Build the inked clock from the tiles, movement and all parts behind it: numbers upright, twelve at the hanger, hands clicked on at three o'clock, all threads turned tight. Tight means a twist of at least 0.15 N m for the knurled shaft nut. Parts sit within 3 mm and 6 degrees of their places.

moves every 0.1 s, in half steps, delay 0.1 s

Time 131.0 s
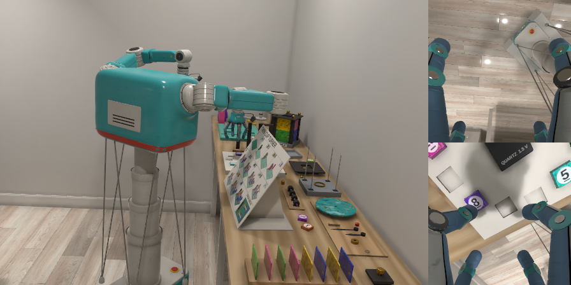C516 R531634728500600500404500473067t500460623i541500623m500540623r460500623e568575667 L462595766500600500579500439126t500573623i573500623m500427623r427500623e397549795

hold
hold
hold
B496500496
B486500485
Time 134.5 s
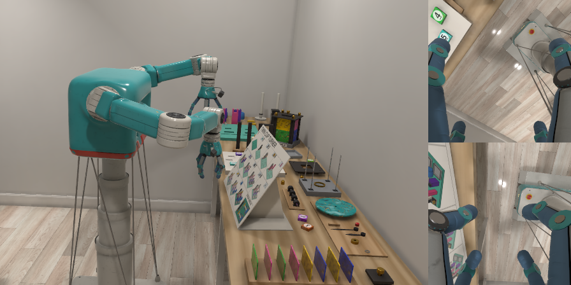C516 R500634595500600500427500568067t500460623i541500623m500540623r460500623e468575531 L499595672500600500489500401126t500573623i573500623m500427623r427500623e490549743

B499458424
R499498498 B500455425
B501452423
L500498500 B503450419
B505447412
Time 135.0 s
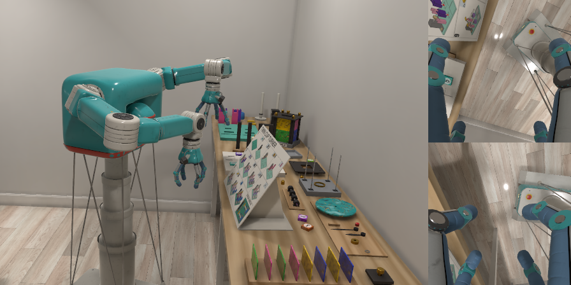C516 R480634570500600500451500587067t500460623i541500623m500540623r460500623e430575519 L503595645500600500458500409126t500573623i573500623m500427623r427500623e517549714

B508445422
B509442433
B508439438
B507437441
R499498498 B506434442
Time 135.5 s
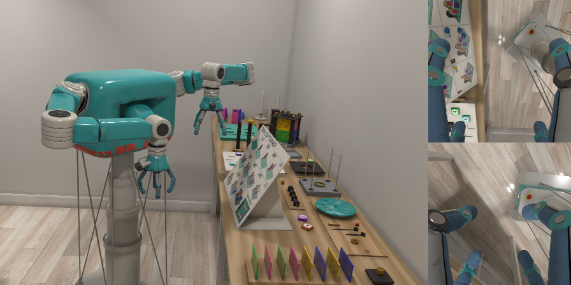C516 R458634551500600500480500598067t500460623i541500623m500540623r460500623e397575518 L501595615500600500433500426126t500573623i573500623m500427623r427500623e534549681

B506432444
B506429447
B505427448
B504425451
B504422456
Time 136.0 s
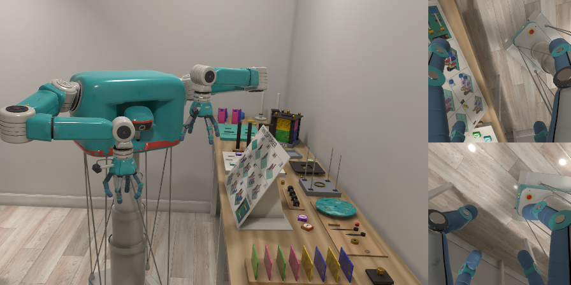C516 R431634540500600500511500599067t500460623i541500623m500540623r460500623e360575528 L492595587500600500414500450126t500573623i573500623m500427623r427500623e543549636

B504420460
L500498500 B503418462
B503416466
B502414472
B501412477
